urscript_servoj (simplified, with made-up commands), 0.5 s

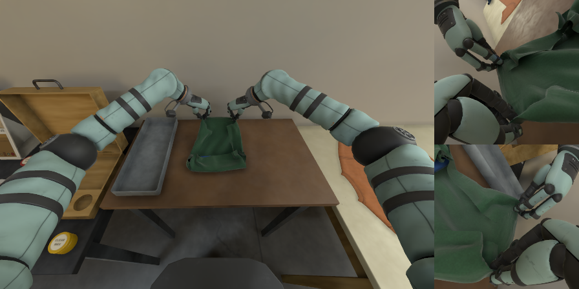R joints 81 43 -56 74 110 -67 -25, 639 -71 109, 27 0 -96, 18 98 5, 0, tips 11 33 106, 19 42 106, 2 39 106. L joints 78 37 -47 71 105 -74 -23, 642 58 111, 27 0 -96, -17 98 -5, 0, tips 13 -34 103, 17 -46 105, 3 -45 105. Torso joints 211. Base. Head 0 39. Camera 166 0 480, 66 0 -75, 0 -100 0
right: servoj([1.4215, 0.7531, -0.9765, 1.2881, 1.9231, -1.1666, -0.4282])
right: rq_move(255)
right: set_thumb([0.011, 0.033, 0.106])
right: set_index([0.019, 0.042, 0.106])
right: set_middle([0.002, 0.039, 0.106])
left: servoj([1.3643, 0.6542, -0.8117, 1.2470, 1.8370, -1.2971, -0.3992])
left: rq_move(255)
left: set_thumb([0.013, -0.034, 0.103])
left: set_index([0.017, -0.046, 0.105])
left: set_middle([0.003, -0.045, 0.105])
set_torso([0.211])
set_base([0.000, 0.000, 0.0000])
set_head([-0.0015, 0.6791])

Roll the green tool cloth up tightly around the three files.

right: servoj([1.4644, 0.9549, -0.9940, 1.7239, 1.8914, -1.1828, -0.0819])
right: set_thumb([0.014, 0.053, 0.099])
right: set_index([0.016, 0.030, 0.101])
right: set_middle([0.004, 0.033, 0.103])
left: servoj([1.3521, 0.8808, -0.8040, 1.7074, 1.8735, -1.3523, -0.0629])
left: set_thumb([0.014, -0.045, 0.099])
left: set_index([0.017, -0.038, 0.102])
left: set_middle([0.003, -0.041, 0.104])
set_base([0.000, 0.000, -0.0002])
